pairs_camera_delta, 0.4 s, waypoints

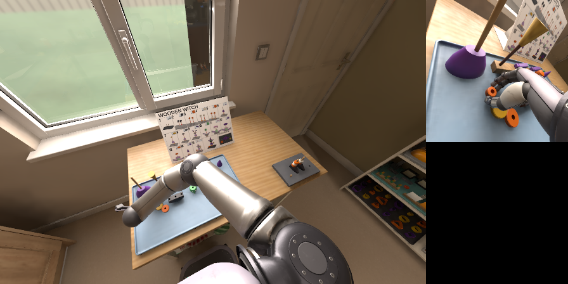R -279 281 684, -19 59 79, 36 -71 61, 22, tips 13 23 105, 20 58 105, 5 57 105, -8 34 56. Base. Head -23 49. Camera 719, 0 -66 -75

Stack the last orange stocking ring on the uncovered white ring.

position x=+0 y=+1 z=+0 rotation rx=-0.2 ry=-0.1 rz=+0.0 grip=-21 thumb thumb_x=+1 thumb_y=+12 thumb_z=-3 index index_x=-1 index_y=-8 index_z=-1 middle middle_x=+0 middle_y=-7 middle_z=-2 ring ring_x=+0 ring_y=+0 ring_z=-2 | base forward=+0 left=+0 turn_left=+0.0 | head pan=-0.1 tilt=+0.0
